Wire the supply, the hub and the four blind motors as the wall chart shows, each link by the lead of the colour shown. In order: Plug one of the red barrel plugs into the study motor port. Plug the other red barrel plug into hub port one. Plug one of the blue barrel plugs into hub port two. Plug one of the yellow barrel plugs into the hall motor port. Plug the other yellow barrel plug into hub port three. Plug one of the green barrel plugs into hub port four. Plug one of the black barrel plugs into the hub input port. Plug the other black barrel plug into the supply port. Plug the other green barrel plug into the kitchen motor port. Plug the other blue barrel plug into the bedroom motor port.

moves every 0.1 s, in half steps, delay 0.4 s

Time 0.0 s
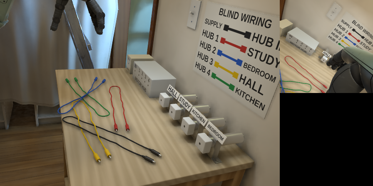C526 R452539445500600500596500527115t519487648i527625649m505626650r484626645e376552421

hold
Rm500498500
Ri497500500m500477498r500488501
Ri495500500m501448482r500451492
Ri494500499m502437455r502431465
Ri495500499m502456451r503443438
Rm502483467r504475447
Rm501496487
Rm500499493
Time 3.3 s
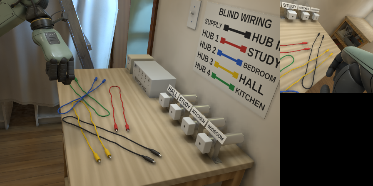C526 R442581430493599508572511431012t522534629i523577631m508552589r487548580e350562418

Ri500501500 B500500556
B500500550
B500500542
B500500532
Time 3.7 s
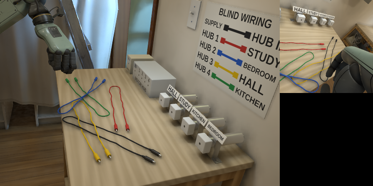C526 R436580451492599506582510444010t522535628i524576631m508552590r487549579e347562425

R500500497 B500500520
R500500497500500500500 B501500507
R500500497 B507500494
B519500482
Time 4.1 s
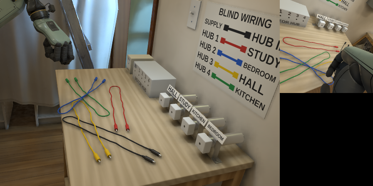C526 R427580470491599505590510457009t522536629i524577631m508552590r487549579e344562431

B531499471
R508504504 B541499462
R508504501 B548498456
B552498452
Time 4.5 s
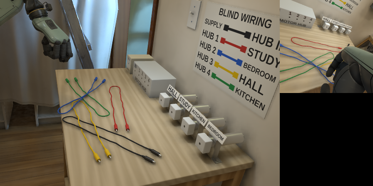C526 R425580474491600504591510460009t522536629i524577631m508552590r487549579e344562432

B554497451
B552498452
B546498459
B538498465
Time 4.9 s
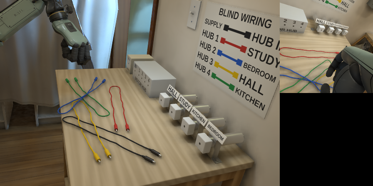C526 R447580471491600505586510450009t522536629i524577631m508552590r487549579e360562438

B529499474
R494496499 B517499487
hold
R494498502
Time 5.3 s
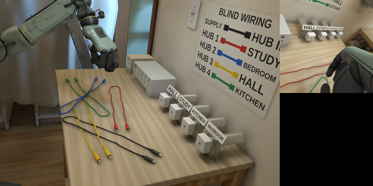C526 R474581462492599506578510438009t522536629i524577631m508552590r487549579e384562442

hold
hold
hold
hold
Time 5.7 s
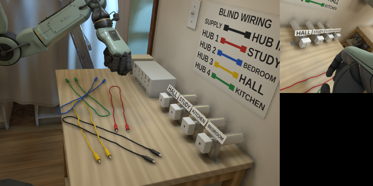C526 R484581459492599507575511434009t522536629i524577631m508552590r487549579e392562444

hold
hold
R500496500 B500500500
R500486500e500486500
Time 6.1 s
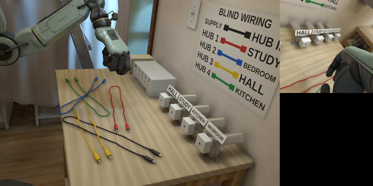C526 R483581459492599507575510434009t522536629i524577631m508552590r487549579e392562443

R500470500e500468500
R500456500e500458500
R500450500e504456502
R500450500e504458502
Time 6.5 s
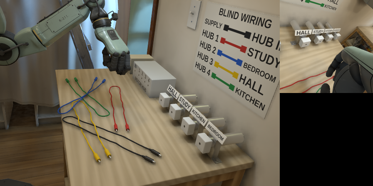C526 R483580459493599507575510434009t522536629i524577631m508552590r487549579e392562444

R500458500e500460500
R500468500e496460498
R500482500e493470498
hold
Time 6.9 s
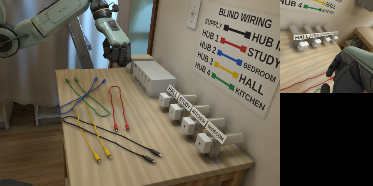C526 R483571459493599507575510434009t522536629i524577631m508552590r487549579e393554444

hold
hold
hold
R499500498t500499500
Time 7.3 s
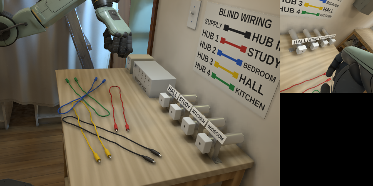C526 R483564459492599507575510434009t522536629i524577631m508552590r487549579e392546444

R495502494507508502500t500498500i500502500
R491504484516518505500
R485508474529532505500
R479512463541546504500
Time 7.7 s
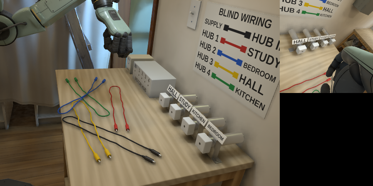C526 R483564459492599507575510434009t522536629i524577631m508552590r487549579e392546443

R476516455545556503500
R478520454541562501500
R487528460529566498500
R497536462516570498500
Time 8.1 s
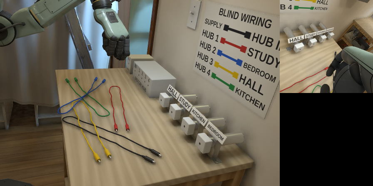C526 R481565457492598521564521426012t522535629i524579631m508552590r487549579e392546441

R506542465506572498500
R512544466502572499500
R513546465498572501500
R517548467497572502500
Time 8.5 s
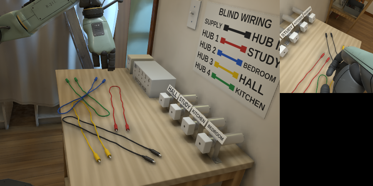C526 R478569448509587549526546415012t522534629i524579631m508552590r487549579e385547436

R528552471495572506500
R540554477494566509500
R543554484495554514500
R542550489495544516500
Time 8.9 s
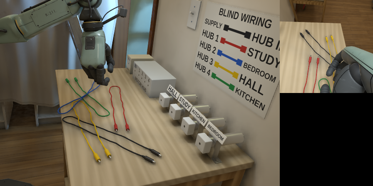C526 R481579440535585540479548415012t522534629i524579631m508552590r487549579e384548436

R536548491495536516500
R525552493493526518500
R518554497491516517500
R510544500492508513500
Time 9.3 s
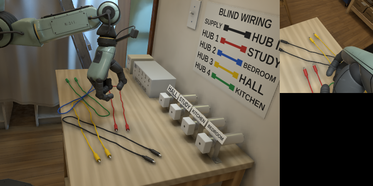C526 R489592434543589517437543435012t522534629i524579631m508552590r487549579e397545438

R503530500494502509500
R500514500496500505500
hold
hold
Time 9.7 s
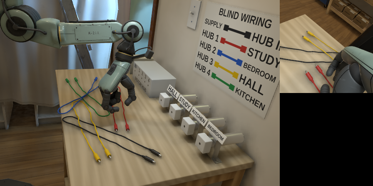C526 R495604431533594503420530448012t522534629i524579631m508552590r487549579e413539440

hold
R509506488500500503500
R519514475498502504500
R527520469496504508500
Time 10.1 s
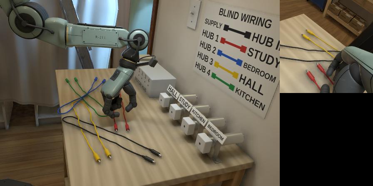C526 R495608431529596500418524448012t522534629i524579631m508552590r487549579e417537441

R527526467494504509500
R521524479493502510500
R512520496494500509500
R515510503496500505500
